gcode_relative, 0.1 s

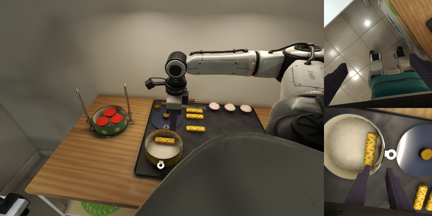R 357 -450 109, 3 -5 -100, 51 -86 6, 31. L 333 69 469, 0 0 -100, 0 -100 0, 128. Base. Head -53 39. Camera 122 -68 556, 47 -62 -63, -79 -61 0

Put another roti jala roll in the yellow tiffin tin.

T1 G91 G1 X-9.5 Y-20.5 Z-6.7 A0.5 B0.3 C0.4 S34.1
